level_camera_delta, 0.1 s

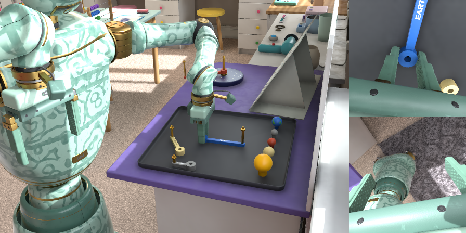R -251 376 633, 0 100 0, -60 0 -80, 110. L 58 651 1089, 0 100 -1, -34 -1 -94, 27. Base. Camera 671, -2 47 88, 100 5 0

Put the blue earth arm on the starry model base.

R500500500500500500500 L500497500500500500490 B500500500
